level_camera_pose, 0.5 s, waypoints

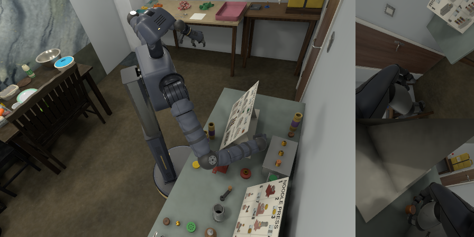R 338 1131 708, 36 93 0, 2 0 100, 10, tips 15 28 124, 16 63 125, 6 44 68, -10 40 60, -21 40 54. L 36 791 1388, 11 91 40, -96 0 27, 32, tips 15 -15 124, 15 -79 126, 6 -43 74, -10 -41 66, -22 -39 59. Base. Camera 1963, -12 74 66, 99 15 0
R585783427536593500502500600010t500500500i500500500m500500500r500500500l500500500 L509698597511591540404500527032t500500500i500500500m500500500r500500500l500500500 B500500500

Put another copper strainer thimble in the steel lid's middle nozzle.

R583759417535593495513500599000t501507498i501494498m500501497r500502498l500500499 L509698597511591540404500527031
